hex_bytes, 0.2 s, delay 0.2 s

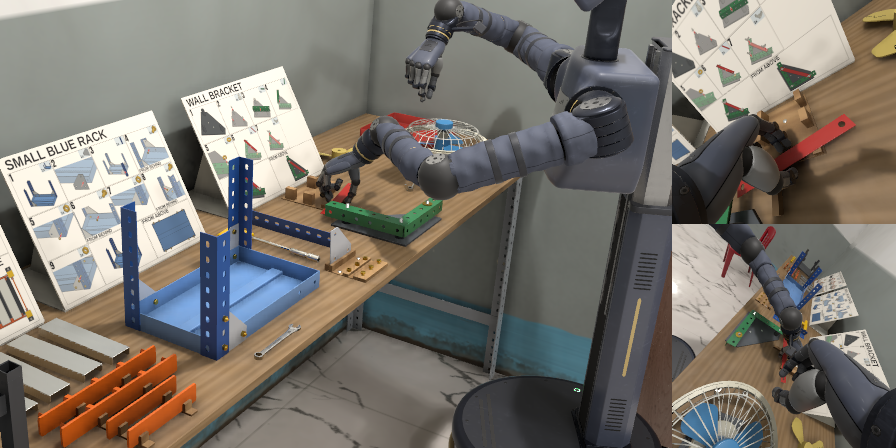R 257 585 2217, 0 100 -1, -58 -1 -82, 7, tips 15 31 124, 15 63 125, 6 43 74, -10 40 66, -21 39 59. L 52 820 2089, -2 100 4, 95 3 -32, 33, tips 15 -23 124, 24 -71 125, 7 -70 125, -10 -41 66, -21 -39 60. Base. Camera 1638, 2 39 92, 100 -5 0

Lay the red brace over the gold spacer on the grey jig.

8047FD7FF800800800EC68008008008008008008008008008008008008008008008047FF81F800800800AA1800800800800800800800800800800800800800800800800800800
